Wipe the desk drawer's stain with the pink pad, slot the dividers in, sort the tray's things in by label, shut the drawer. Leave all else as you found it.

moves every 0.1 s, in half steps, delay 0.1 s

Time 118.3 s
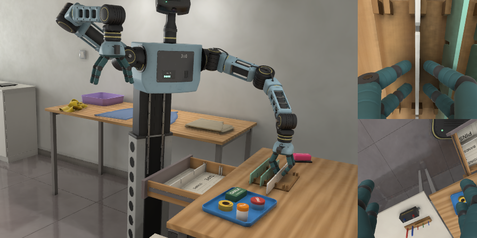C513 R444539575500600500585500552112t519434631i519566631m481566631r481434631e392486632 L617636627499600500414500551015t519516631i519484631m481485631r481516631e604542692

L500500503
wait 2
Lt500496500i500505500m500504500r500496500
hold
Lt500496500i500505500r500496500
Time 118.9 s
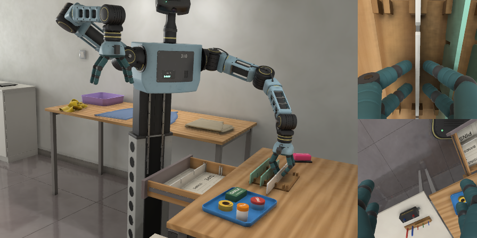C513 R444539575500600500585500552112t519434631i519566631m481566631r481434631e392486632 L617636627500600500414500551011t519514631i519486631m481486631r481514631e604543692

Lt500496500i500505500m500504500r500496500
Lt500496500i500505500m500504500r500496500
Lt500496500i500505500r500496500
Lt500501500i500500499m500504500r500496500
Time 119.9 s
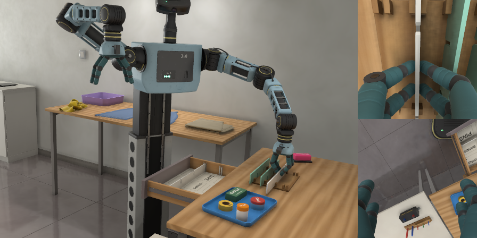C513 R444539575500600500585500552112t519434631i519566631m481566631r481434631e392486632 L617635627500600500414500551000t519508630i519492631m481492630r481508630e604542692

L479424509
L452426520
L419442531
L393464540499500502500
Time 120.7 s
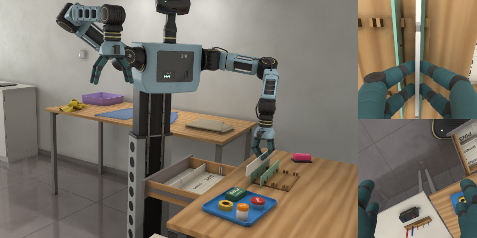C513 R444539575500600500585500552112t519434631i519566631m481566631r481434631e392486632 L592623635500600498413501550000t519508630i519492631m481492630r481508630e609533703

L369536546
L369540546497500503500
L370540547
L370542547497500503500
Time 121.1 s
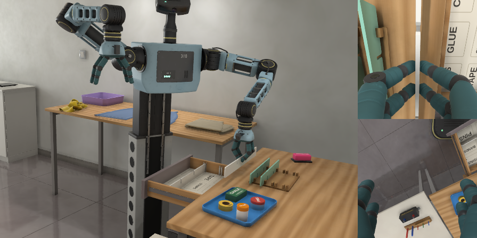C513 R444539575500600500585500552112t519434631i519566631m481566631r481434631e392486632 L572629642499600497413501550000t519508630i519492631m481492630r481508630e608536700

L370540547497500503500e478538461
L372540546497500503500e474540454
L375540546
L386536542497500503500
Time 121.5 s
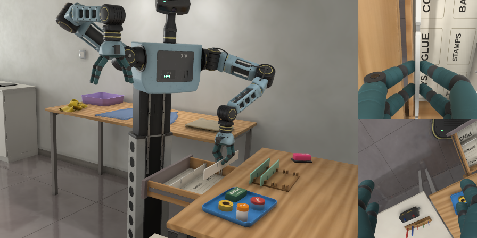C513 R444539575500600500585500552112t519434631i519566631m481566631r481434631e392486632 L552636649499600496413501550000t519508630i519492631m481492630r481508630e604543693

L402530538
L429522529
L459512518
L482504509499500502500
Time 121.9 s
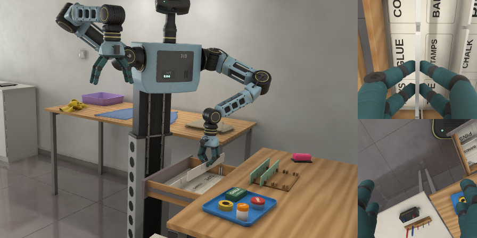C513 R444539575500600500585500552112t519434631i519566631m481566631r481434631e392486632 L539640654498600495413501550000t519508630i519492631m481492630r481508630e600549689

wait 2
L500500503
hold
L500504500
L498512499498498499500
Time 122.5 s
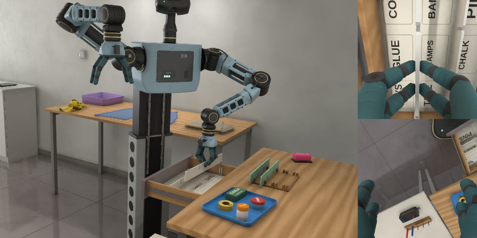C513 R444539575500600500585500552112t519434631i519566631m481566631r481434631e392486632 L538640654497600495413500550000t519508630i519492631m481492630r481508630e600550689

L498522499497498497500
L500530500
L502532504
L504532508
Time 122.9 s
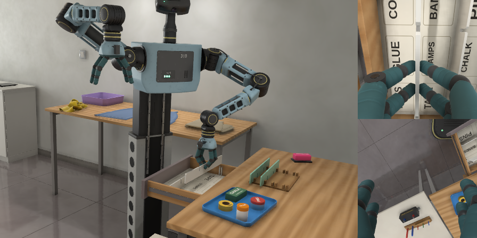C513 R444539575500600500585500552112t519434631i519566631m481566631r481434631e392486632 L538644654498600494413501549000t519508630i519492631m481492630r481508630e598552688

L504530508500500500500
L502532507501500498500
L500536503503500497500
L498540499505500497500
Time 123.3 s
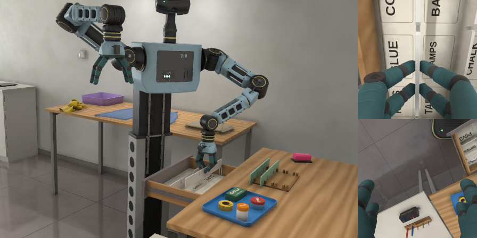C513 R444539575500600500585500552112t519434631i519566631m481566631r481434631e392486632 L539648654499600494413502549000t519508630i519492631m481492630r481508630e597554688

L497546497508500496500
L497550497
L498550499505500497500
L499546502
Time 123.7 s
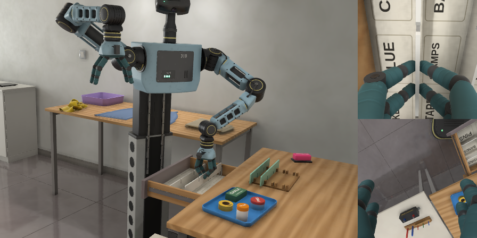C513 R444539575500600500585500552112t519434631i519566631m481566631r481434631e392486632 L538655654501600498413501549000t519508630i519492631m481492630r481508630e594558686

L502534501
L500520503
Lm500521488
hold
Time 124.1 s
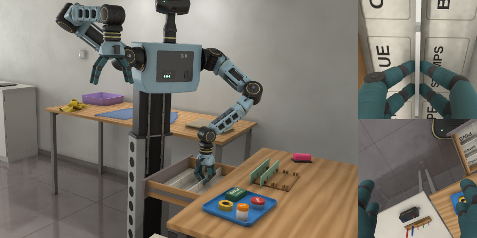C513 R444539575500600500585500552112t519434631i519566631m481566631r481434631e392486632 L538661654502600499413502549000t519508630i519493631m481492630r481508630e591561685

hold
Lt500491496i500516492m500516492r500485493
Lt500497499i500506498m500506498r500495498
Lt500501500i500499500m500499500r500501500
Lt500503500i500497500m500497500r500503500
Lt500505500i500495500m500495500r500505500
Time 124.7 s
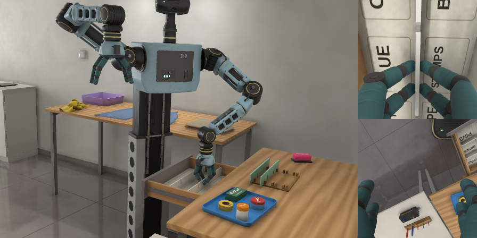C513 R444539575500600500585500552112t519434631i519566631m481566631r481434631e392486632 L538661654502600499413502549002t519509631i519491631m481491631r481509631e591561685

L500502503t500506500i500493500m500493500r500506500
hold
Lm500497500
L500496503
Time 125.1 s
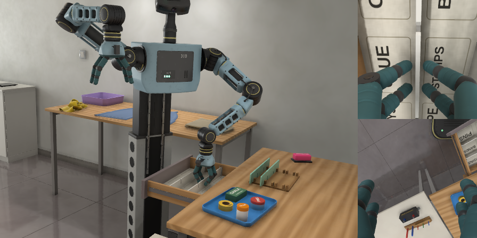C513 R444539575500600500585500552112t519434631i519566631m481566631r481434631e392486632 L538662654502600499413502549015t519516631i519484631m481484631r481515631e590561685

L500476503
L506452500
L526430494
L551418486
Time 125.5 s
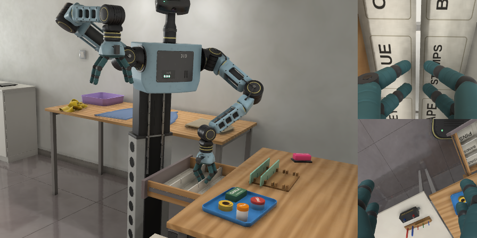C513 R444539575500600500585500552112t519434631i519566631m481566631r481434631e392486632 L539658654502600499413502549016t519516631i519484631m481484631r481516631e592560685

L579420478
L600428472
L614436468
L621440466502502501500
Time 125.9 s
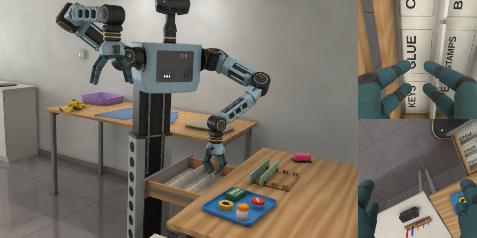C513 R444539575500600500585500552112t519434631i519566631m481566631r481434631e392486632 L553645649502600499413502549016t519516631i519484631m481484631r481516631e601548691

L622444465
L625444464
L625446464
L624446466e519456530
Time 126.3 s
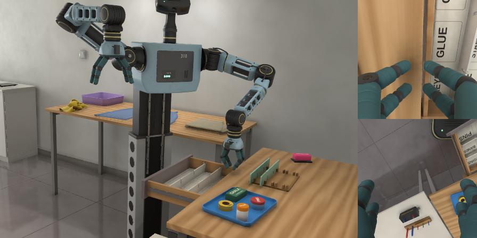C513 R444539575500600500585500552112t519434631i519566631m481566631r481434631e392486632 L570637644501600500413501550016t519516631i519484631m481484631r481516631e606541696

L624448466500500500500
L625452464
L625464464
L622478465500500500500
